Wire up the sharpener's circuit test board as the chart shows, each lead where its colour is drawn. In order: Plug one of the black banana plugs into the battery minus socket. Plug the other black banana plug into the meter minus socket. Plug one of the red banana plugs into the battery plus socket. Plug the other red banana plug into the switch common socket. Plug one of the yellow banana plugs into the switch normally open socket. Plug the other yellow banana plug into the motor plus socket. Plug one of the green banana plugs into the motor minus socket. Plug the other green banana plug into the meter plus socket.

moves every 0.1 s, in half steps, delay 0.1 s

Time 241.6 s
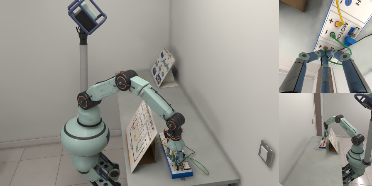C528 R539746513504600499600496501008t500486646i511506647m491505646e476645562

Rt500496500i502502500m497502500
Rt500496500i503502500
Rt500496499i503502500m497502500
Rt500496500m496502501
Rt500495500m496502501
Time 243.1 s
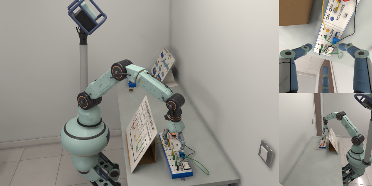C528 R540721526503600499600497495083t500452647i542524646m455526646e469631573

R505468599501510502500
R504470600501510502500
R504474602502510501500
R504476602502510501500
R505476600501510502500
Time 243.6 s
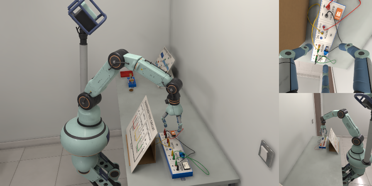C528 R541713554502600499599498486081t500452647i542524646m458525647e464621588

R505480599501508502500
R505482599501508502500
R504484596502510501500
R503490583502510501500
R502496571501508502500
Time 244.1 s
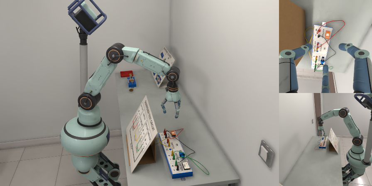C528 R542708580501600499597499477081t500452647i542524646m458525647e461617598

R504506557501506502500
R504512540502506501500
R501508521
R500502506502502501500
hold
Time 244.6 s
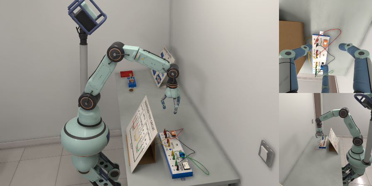C528 R542710590500600500596500472081t500452647i542524646m458525647e461617601

hold
hold
hold
hold
hold
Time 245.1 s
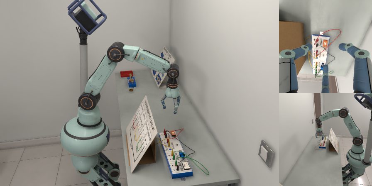C528 R542710590499600500596501472081t500452647i542524646m458525647e461618601

hold
hold
hold
hold
hold
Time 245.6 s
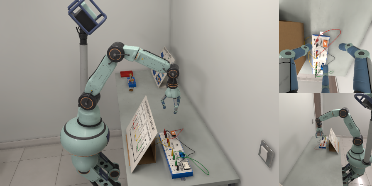C528 R542710590499600500596501472081t500452647i542524646m458525647e461618601

done
